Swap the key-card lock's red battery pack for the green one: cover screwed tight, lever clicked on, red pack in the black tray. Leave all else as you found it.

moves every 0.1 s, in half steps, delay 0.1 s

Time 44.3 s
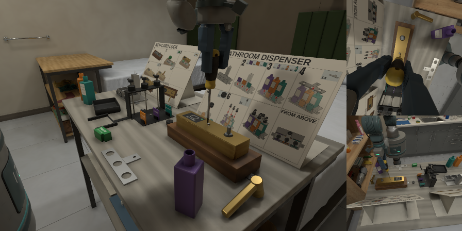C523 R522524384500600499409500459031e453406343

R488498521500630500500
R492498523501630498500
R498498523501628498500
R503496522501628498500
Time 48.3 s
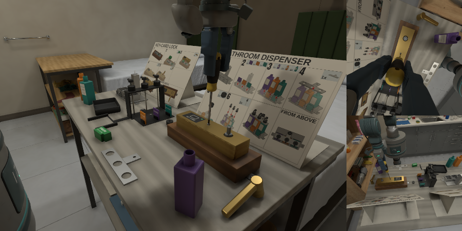C523 R524526383499600502428501431031e456408343

R519504500497372497500
R515504505497372497500
R512502508497380497500
R504494506499420497500
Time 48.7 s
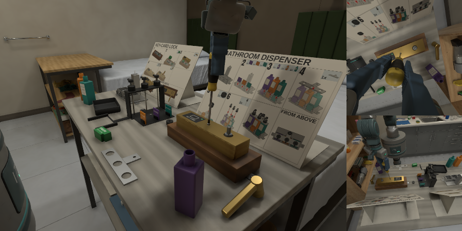C523 R528526384499600501506501400031e458410343

R500486500498470499500
R494482492498522499500
R491486488498558499500
R483494488500592500500
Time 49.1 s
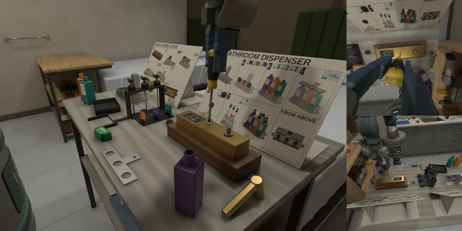C523 R529524384500600500518500402031e458410344

R479496488500614500500
R475496493500626500500
R473498499498628499500
R475498506498628499500
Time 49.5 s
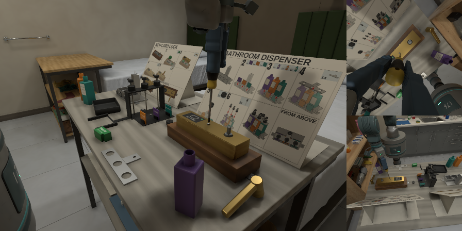C523 R525524382500600500444500417031e455408342

R477496511500628500500
R480496516500628500500
R481498519500628500500
R486498521500628500500
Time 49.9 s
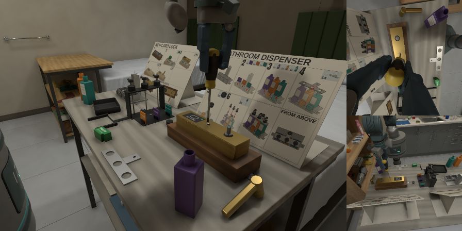C523 R521524385499600500400499491031e453406343

R492496523501630498500
R498496523501630498500
R502498524500628500500
R507498522500628500500
